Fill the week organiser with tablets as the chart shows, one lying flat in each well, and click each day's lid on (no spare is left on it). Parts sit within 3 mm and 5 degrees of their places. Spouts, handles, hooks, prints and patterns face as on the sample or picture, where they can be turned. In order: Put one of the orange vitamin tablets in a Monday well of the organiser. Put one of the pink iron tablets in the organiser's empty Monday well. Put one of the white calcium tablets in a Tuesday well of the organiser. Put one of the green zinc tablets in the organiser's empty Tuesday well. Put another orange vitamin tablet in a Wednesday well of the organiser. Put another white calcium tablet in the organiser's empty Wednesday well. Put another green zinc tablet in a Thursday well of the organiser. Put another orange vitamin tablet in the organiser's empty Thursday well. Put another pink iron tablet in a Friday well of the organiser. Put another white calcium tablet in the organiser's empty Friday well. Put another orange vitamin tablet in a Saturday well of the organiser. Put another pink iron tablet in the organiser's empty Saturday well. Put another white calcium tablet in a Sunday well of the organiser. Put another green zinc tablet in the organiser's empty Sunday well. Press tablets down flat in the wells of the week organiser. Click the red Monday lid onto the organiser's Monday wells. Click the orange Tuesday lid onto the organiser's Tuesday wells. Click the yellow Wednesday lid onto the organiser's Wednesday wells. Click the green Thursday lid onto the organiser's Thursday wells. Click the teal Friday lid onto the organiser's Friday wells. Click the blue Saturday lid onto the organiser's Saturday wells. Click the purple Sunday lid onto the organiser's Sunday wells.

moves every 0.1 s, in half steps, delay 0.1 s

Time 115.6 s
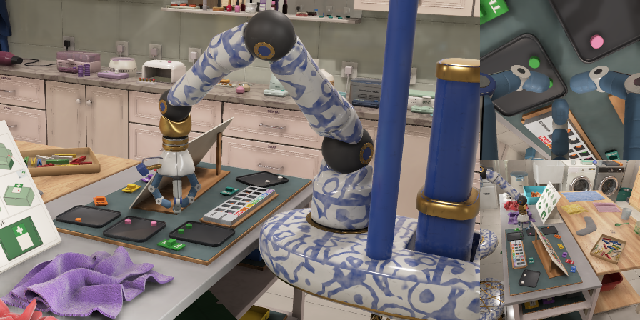C515 R463635635501600506487494599024t500480633i517510633m483510632e513527583

R435524543501510503500
R471542534
R495546522
R501536512
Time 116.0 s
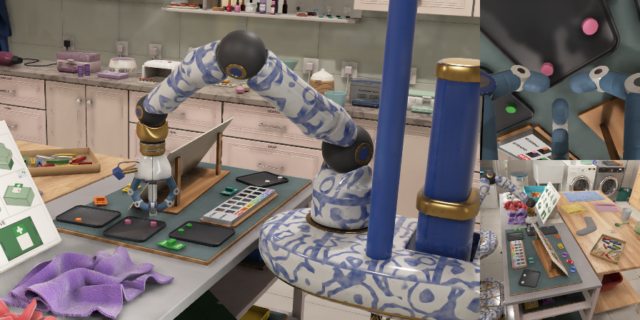C515 R452641642500600506492494600024t500480633i517510633m483510632e500537586

R502522505
hold
R502502501
hold
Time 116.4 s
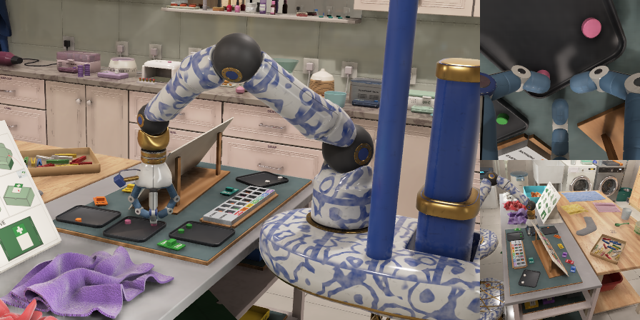C515 R452645643500600506492494600023t500481632i517510633m483510632e498539588

hold
R496500498
R494500495
R492500489
R490500488
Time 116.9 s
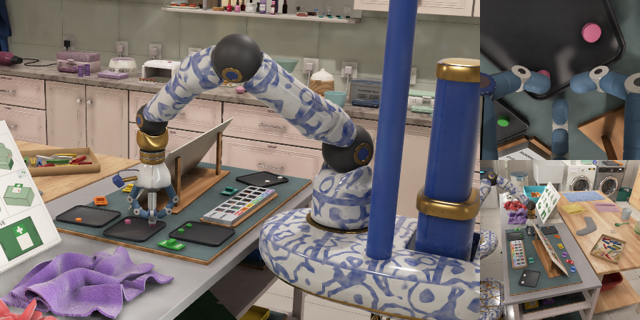C515 R451645642500600506492494600023t500481632i517510633m483510632e498540588

R489500490t500499501
R493500492
R497496496
R500490496t500499501
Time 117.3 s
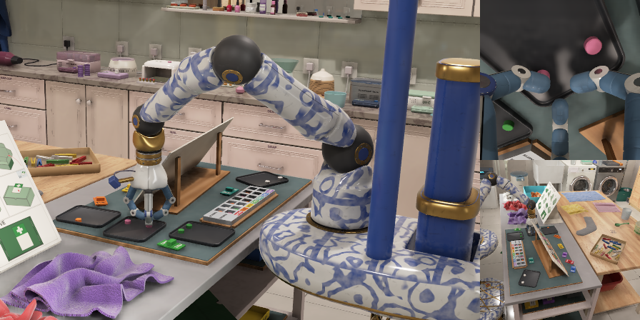C515 R449645640500600506492494600023t500480632i517510633m483510632e498540586

R501490480493500501500
R503494468487500500500
R503504477t500500499
R501514489496500498500
